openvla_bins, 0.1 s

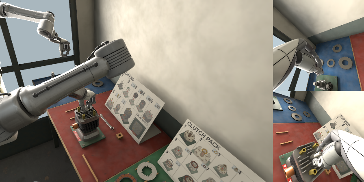R -278 94 1040, -11 81 57, 35 -51 79, 13, tips 15 30 134, 16 71 135, 7 47 80, -11 44 71. L -481 -237 1261, -11 81 58, -40 49 -77, 0, tips 19 -45 122, 20 -58 124, 7 -47 74, -11 -45 65. Base. Camera 1757, 11 -81 -58

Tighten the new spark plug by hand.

128 128 128 128 128 128 31 128 128 128 128 128 128 128 128 128 128 128 128 128 128 128 128 128 128 0 128 128 128 128 128 128 128 128 128 128 128 128 128 128 128
